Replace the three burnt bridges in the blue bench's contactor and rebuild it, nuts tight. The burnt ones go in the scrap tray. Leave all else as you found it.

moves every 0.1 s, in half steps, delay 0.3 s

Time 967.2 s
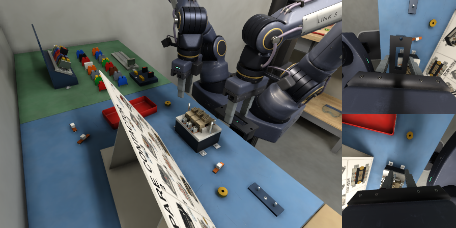C538 R518590392500600500563500577031e504512469 L555590358500600500416500446053e624502373

R510500483 L528534485
L510522497
L502510501
R500498503
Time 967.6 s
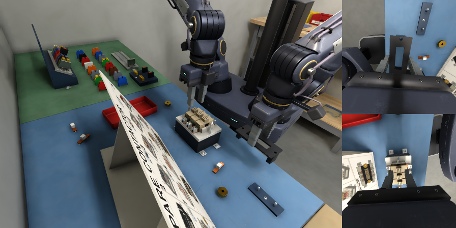C538 R526590379500600501584499554031e507515454 L569601349500600500416500446053e631502376

hold
hold
R502512501 L499514504
R502524501 L498530503
R500526503 L499538502
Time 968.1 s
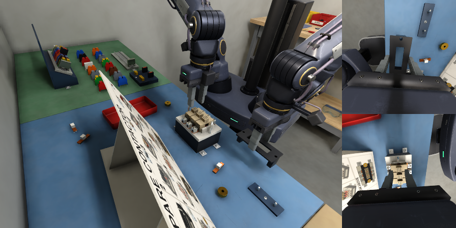C538 R526590379500600500584500554031e507515453 L570603349500600500416500446053e631502375

R500522503 L500534503
R500518503 L502524504
R500512503499500502481 L502514501
R500506503 L502506501
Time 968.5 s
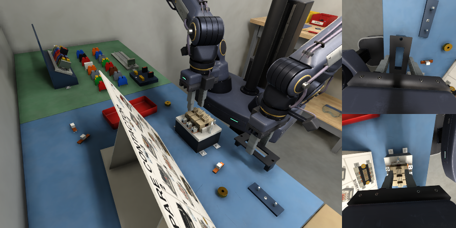C538 R526594379500600500584500554031e506516453 L569608349500600500416500446053e628503372

R502502501500500500500 L500504503500498500515
hold
R500500503
hold
